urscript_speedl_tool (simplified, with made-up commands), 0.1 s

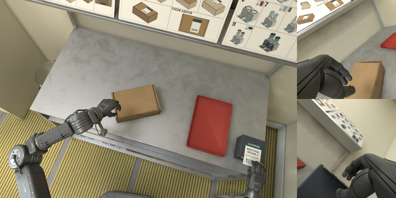R 506 1033 104, 27 53 80, 17 -85 50, 26, tips 13 20 104, 17 59 106, 4 59 105, -10 59 102, -23 61 92. L -119 891 317, 30 95 11, -47 24 -85, 10, tips 13 -28 105, 18 -51 105, 3 -51 105, -11 -51 102, -23 -53 92. Base. Camera 1829, 2 92 39, 100 -2 0

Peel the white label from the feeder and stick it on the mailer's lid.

right: speedl(in_tool([0.000, 0.000, 0.000, 0.00, 0.00, 0.00]), a=5)
right: rq_move(174)
right: set_thumb([0.000, 0.000, 0.000])
right: set_index([0.000, 0.000, 0.000])
right: set_middle([0.000, 0.000, 0.000])
right: set_ring([0.000, 0.000, 0.000])
right: set_little([0.000, 0.000, 0.000])
left: speedl(in_tool([0.000, 0.000, 0.000, 0.00, 0.00, 0.00]), a=5)
left: rq_move(222)
left: set_thumb([0.000, 0.000, 0.000])
left: set_index([0.000, 0.000, 0.000])
left: set_middle([0.000, 0.000, 0.000])
left: set_ring([0.000, 0.000, 0.000])
left: set_little([0.000, 0.000, 0.000])
set_base([0.000, 0.000, 0.00])
